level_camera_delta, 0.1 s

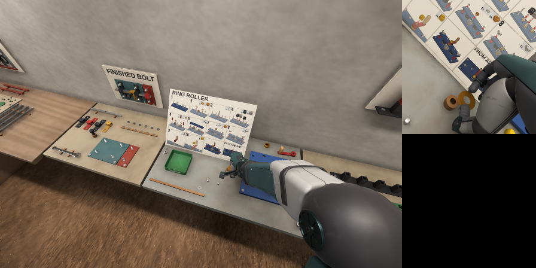R 136 700 401, -10 99 6, 9 -5 99, 14, tips 17 27 107, 17 66 108, 6 44 68. Base. Head 66 49. Camera 773, 0 76 66, 100 0 0

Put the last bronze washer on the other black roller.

R555484482500510499486t500503499i501495499m500500499 B500500500 E499500
